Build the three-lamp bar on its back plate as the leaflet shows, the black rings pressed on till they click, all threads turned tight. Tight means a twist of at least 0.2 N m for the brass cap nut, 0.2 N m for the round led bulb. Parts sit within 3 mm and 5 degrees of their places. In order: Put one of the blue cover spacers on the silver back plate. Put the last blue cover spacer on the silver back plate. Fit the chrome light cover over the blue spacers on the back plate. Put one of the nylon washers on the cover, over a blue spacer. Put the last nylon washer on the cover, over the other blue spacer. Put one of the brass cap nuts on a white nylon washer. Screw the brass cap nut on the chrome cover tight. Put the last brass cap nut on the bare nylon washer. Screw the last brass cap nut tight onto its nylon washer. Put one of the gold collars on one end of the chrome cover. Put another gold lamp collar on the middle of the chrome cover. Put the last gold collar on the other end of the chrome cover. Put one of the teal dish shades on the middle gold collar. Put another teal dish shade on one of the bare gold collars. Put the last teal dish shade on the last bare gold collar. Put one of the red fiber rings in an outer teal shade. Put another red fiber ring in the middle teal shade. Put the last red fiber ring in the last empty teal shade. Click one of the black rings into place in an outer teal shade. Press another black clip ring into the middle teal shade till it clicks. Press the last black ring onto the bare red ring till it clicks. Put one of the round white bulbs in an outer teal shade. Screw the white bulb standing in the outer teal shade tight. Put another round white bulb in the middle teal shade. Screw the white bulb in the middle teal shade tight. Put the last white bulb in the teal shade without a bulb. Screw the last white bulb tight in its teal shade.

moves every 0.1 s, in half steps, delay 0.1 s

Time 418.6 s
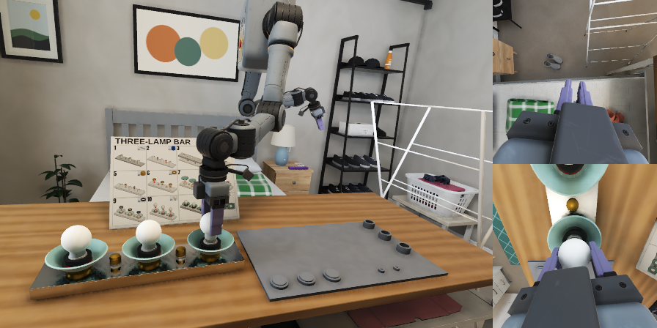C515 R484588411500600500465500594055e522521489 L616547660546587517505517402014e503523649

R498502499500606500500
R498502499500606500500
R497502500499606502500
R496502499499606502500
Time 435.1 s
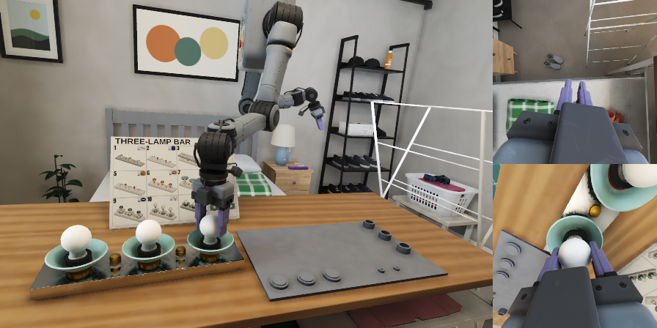C515 R484590411500600501417500555056e517521492 L616547660546587517505517402014e503523649

R497500498499610502500
R497500498499610502500
R497500498499608502500
R497500498499608502500
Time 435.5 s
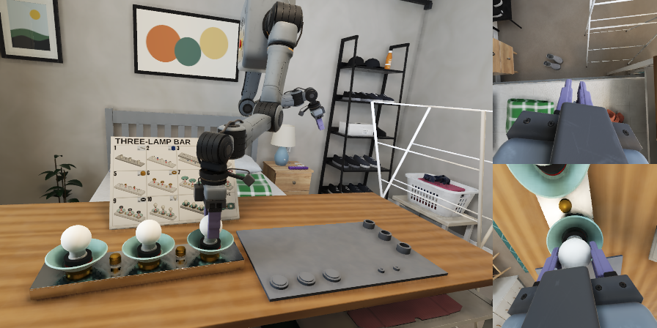C515 R484590411500600501474499597056e520522492 L616547660546587517505517402014e503523649

R497500498500608500500
R496500499498608499500
R496500499499608502500
R496500499499608502500e508494481
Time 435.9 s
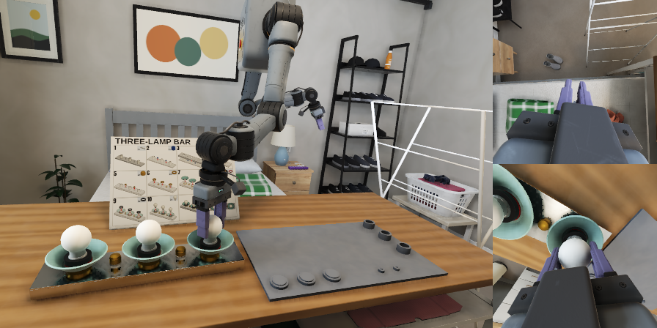C515 R484590411501600500562500579056e523521489 L616547660546587517505517402014e503523649

R496500499499606502500
R497502500499606502500
R497502500500608500500
R497502500500606500500e517486463
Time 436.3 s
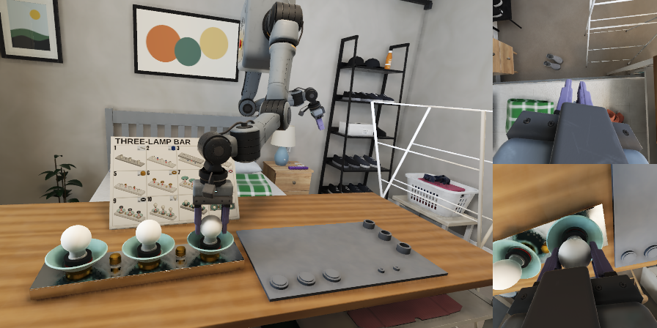C515 R484590410500600499600500509056e525519483 L616547660546587517505517402014e503523649

R497502500502606501500
R497502500500606500500
R497502500500606500500
R498502499500606500500e526474457
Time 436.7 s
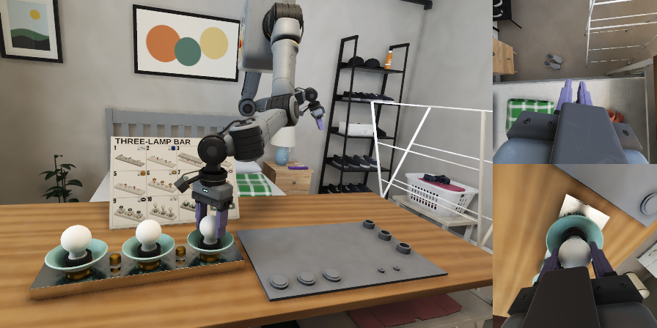C515 R483590410500600500581500441056e530515474 L616547660546587517505517402014e503523649

R500502500500608500500
R500502500500606500500
R500502500500574500500
R500500500500532500500
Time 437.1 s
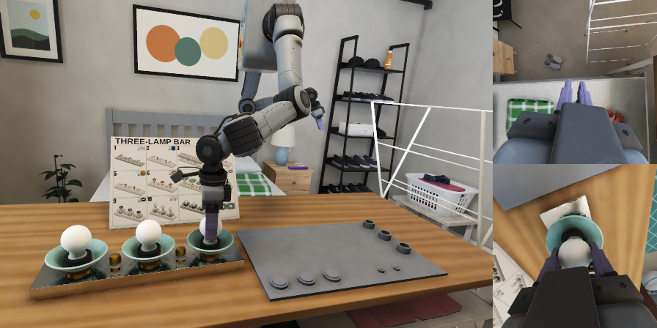C515 R483590411500600500508500400057e535509465 L616547660546587517505517402014e503523649

hold
hold
R500500500500502500524
hold
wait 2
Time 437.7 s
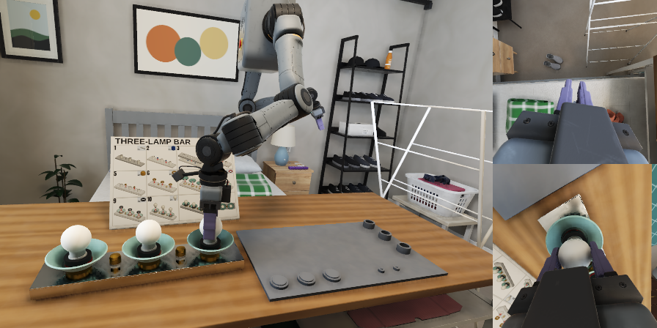C515 R483590411500600500502500400056e536508463 L616547660546587517505517402014e503523649

hold
hold
R500496500
R500484500
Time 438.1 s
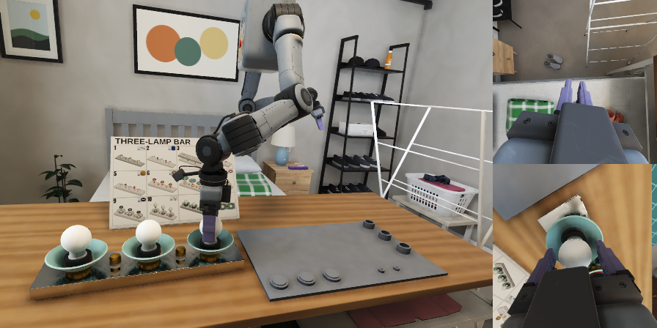C515 R483590411500600500501500400080e536508463 L616547660546587517505517402014e503523649

R500472500
R498464499500496503500
R498460496499492504500
R497458493498488506500e537458455
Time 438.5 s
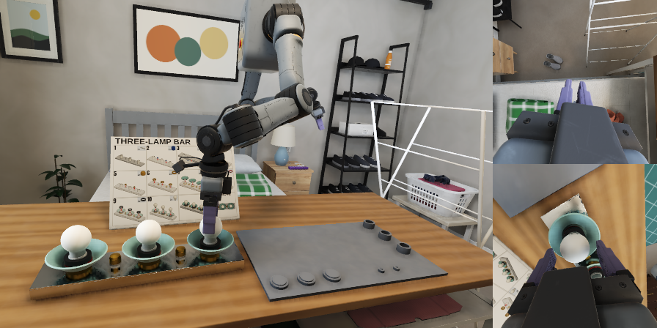C515 R483584410498600500503500400080e536508463 L616547660546587517505517402014e503523649

R498460499499474509500e562446448
R500460500498456516500e557478489
R494462505494442523500
R496460499490436525500
